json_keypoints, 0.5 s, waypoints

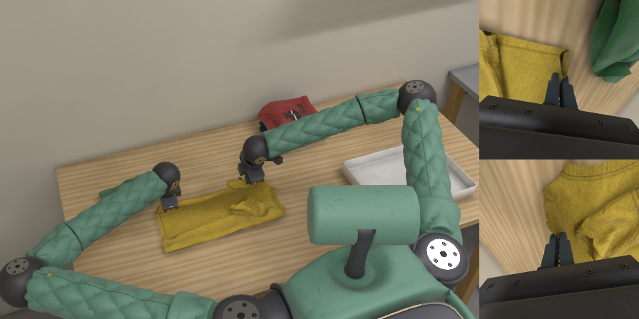R 748 -34 75, 32 0 -95, -95 0 -32, 4. L 743 260 64, 31 0 -95, 95 0 31, 4. Base. Camera -457 446 1389, 68 -25 -68, -36 -93 -1
{"right": {"points": [709.1, -34.5, 188.3, 759.0, -34.4, 78.5, 736.2, -34.4, 70.8]}, "left": {"points": [705.6, 259.9, 178.3, 754.7, 260.0, 68.1, 732.0, 260.0, 60.6]}, "base": [0.0, 0.0, 0.000]}

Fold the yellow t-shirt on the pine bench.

{"right": {"points": [663.4, -35.4, 154.1, 724.4, -34.9, 50.3, 706.0, -34.9, 41.5]}, "left": {"points": [664.2, 261.0, 147.0, 724.0, 260.6, 42.5, 705.8, 260.5, 34.0]}}
